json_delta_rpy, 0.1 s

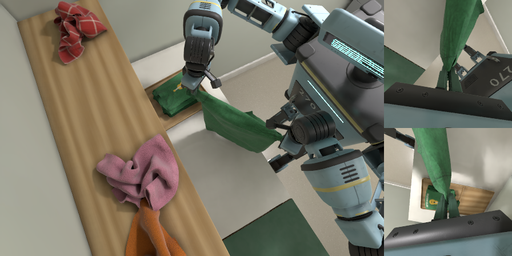R 476 -271 348, 4 3 -100, 87 50 4, 6. L 297 39 348, -16 -9 -98, -86 -48 18, 5. Base. Camera 679 77 1044, -17 -30 -94, -88 47 0

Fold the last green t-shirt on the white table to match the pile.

{"right": {"position": {"x": 8.8, "y": 4.9, "z": -13.0}, "rotation": {"roll": 1.0, "pitch": -1.0, "yaw": 0.4}, "grip": 0.03}, "left": {"position": {"x": 9.1, "y": 4.5, "z": -12.0}, "rotation": {"roll": 0.6, "pitch": -1.4, "yaw": 0.4}, "grip": 0.03}}
